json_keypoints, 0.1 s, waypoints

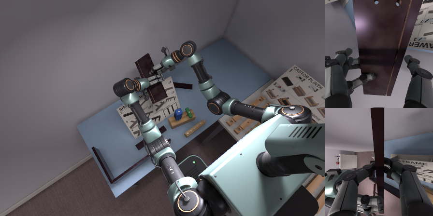R 673 -17 438, 34 70 -63, 12 -70 -71, 8, tips 0 -11 145, 12 14 146, -12 14 146. L 628 14 414, 15 -71 -69, 34 69 -64, 120, tips 0 69 146, 12 -67 147, -12 -68 147. Base. Camera 197 271 1195, 33 -25 -91, -59 -81 1
{"right": {"points": [632.3, -101.2, 513.8, 671.1, -7.6, 448.1, 674.4, -27.0, 428.3], "thumb": [0.0, -11.3, 144.6], "index": [11.5, 13.8, 145.9], "middle": [-11.5, 13.5, 146.4]}, "left": {"points": [610.0, 99.2, 496.8, 651.6, 63.0, 369.4, 604.4, -34.0, 458.1], "thumb": [0.0, 69.1, 145.6], "index": [11.5, -67.3, 146.6], "middle": [-11.5, -68.0, 146.8]}, "base": [0.0, 0.0, 0.000]}

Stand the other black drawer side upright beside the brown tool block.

{"right": {"points": [631.7, -104.2, 513.4, 671.0, -13.0, 445.2, 673.4, -26.9, 431.0], "thumb": [0.0, 24.6, 119.1], "index": [11.5, -15.5, 130.2], "middle": [-11.5, -17.2, 129.6]}, "left": {"points": [604.6, 123.6, 520.9, 646.1, 87.3, 393.5, 598.9, -9.5, 482.1], "thumb": [0.0, 69.2, 145.8], "index": [11.5, -67.7, 146.5], "middle": [-11.5, -68.0, 146.6]}, "base": [0.7, 0.2, 0.000]}
